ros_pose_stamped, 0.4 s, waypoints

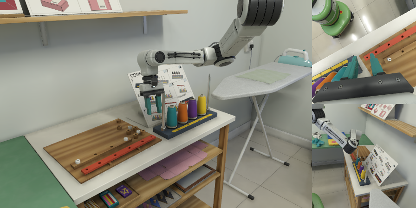R 704 3 966, -20 15 -97, 62 79 0, 36. Base. Camera 218 852 1396, 45 -81 -38, -88 -48 -2
pose: {position: {x: 0.7043, y: 0.0028, z: 0.9663}, orientation: {x: -0.323, y: -0.938, z: -0.041, w: 0.119}}
gripper: {position: 0.0365}
base: {forward: 0.0000, left: 0.0000, turn_left: 0.000}

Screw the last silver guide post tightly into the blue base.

pose: {position: {x: 0.7007, y: 0.0058, z: 0.9452}, orientation: {x: -0.110, y: -0.976, z: -0.024, w: 0.188}}
base: {forward: 0.0000, left: -0.0002, turn_left: 0.000}
